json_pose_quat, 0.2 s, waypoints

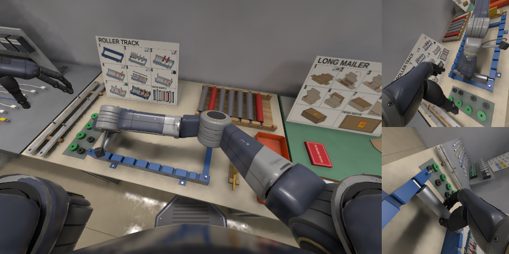R 419 344 57, 36 -2 -93, 18 98 5, 25, tips 13 27 124, 22 67 126, 5 67 125, -10 43 56, -22 42 51. L 414 449 264, 0 0 -100, -58 82 0, 96, tips 15 12 123, 21 -106 124, 4 -106 125, -13 -107 122, -28 -104 102. Base. Head 0 56. Camera 104 3 559, 56 0 -83, 0 -100 0
{"right": {"position": [0.419, 0.344, 0.057], "rotation": [0.181, 0.093, 0.979, 0.007], "gripper": 0.025, "thumb": [0.013, 0.027, 0.124], "index": [0.022, 0.067, 0.126], "middle": [0.005, 0.067, 0.125], "ring": [-0.010, 0.043, 0.056], "little": [-0.022, 0.042, 0.051]}, "left": {"position": [0.414, 0.449, 0.264], "rotation": [0.000, 0.303, -0.953, 0.000], "gripper": 0.096, "thumb": [0.015, 0.012, 0.123], "index": [0.021, -0.106, 0.124], "middle": [0.004, -0.106, 0.125], "ring": [-0.013, -0.107, 0.122], "little": [-0.028, -0.104, 0.102]}, "base": [0.000, 0.000, 0.000], "head": [0.001, 0.978]}

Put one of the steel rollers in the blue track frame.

{"right": {"position": [0.419, 0.343, 0.055], "rotation": [0.182, 0.093, 0.979, 0.007], "gripper": 0.010, "thumb": [0.017, 0.059, 0.111], "index": [0.021, 0.048, 0.119], "middle": [0.005, 0.052, 0.119], "ring": [-0.010, 0.043, 0.055], "little": [-0.021, 0.041, 0.051]}, "head": [0.002, 0.978]}
